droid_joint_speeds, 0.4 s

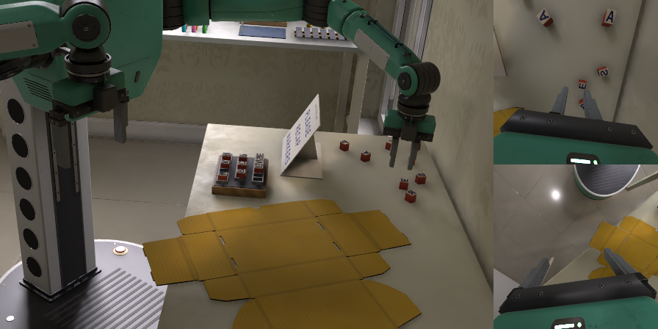R joints 127 69 -109 119 -71 98 -131, 460 -351 274, 0 0 -100, 0 100 0, 110. L joints 96 38 -109 66 101 -78 -40, 729 343 68, -2 0 -100, 91 40 -1, 31. Torso joints 533. Base. Camera 1194 -988 754, -50 73 -47, 81 58 6

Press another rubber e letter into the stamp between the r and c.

[0.00, 0.00, 0.00, 0.00, 0.00, 0.00, 0.00, 0.00, -0.07, -0.04, 0.02, -0.16, 0.00, 0.03, -0.13, 0.72, 0.000, 0.000, 0.000, 0.000]
